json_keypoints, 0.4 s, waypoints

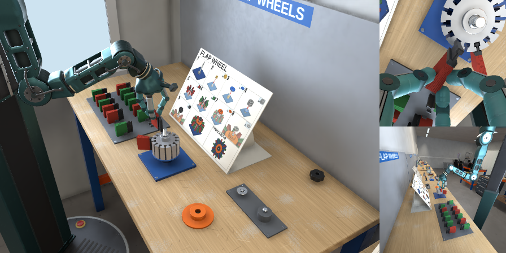R 352 217 146, 4 4 -100, -60 -80 -5, 15, tips 0 -19 152, 11 6 151, -13 7 150. Base. Camera 833 -650 765, -31 77 -56, 93 37 0
{"arm": {"points": [347.0, 212.4, 266.2, 362.1, 230.9, 147.4, 341.5, 203.2, 145.5], "thumb": [0.0, -19.1, 152.3], "index": [11.1, 6.4, 150.8], "middle": [-12.8, 7.4, 150.2]}, "base": [0.0, 0.0, 0.000]}

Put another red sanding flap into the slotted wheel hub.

{"arm": {"points": [346.3, 208.8, 260.7, 357.9, 223.3, 141.7, 345.3, 207.3, 140.3], "thumb": [0.0, -5.2, 145.5], "index": [7.8, -2.3, 147.6], "middle": [-10.5, -0.8, 147.7]}, "base": [0.1, 0.0, 0.000]}
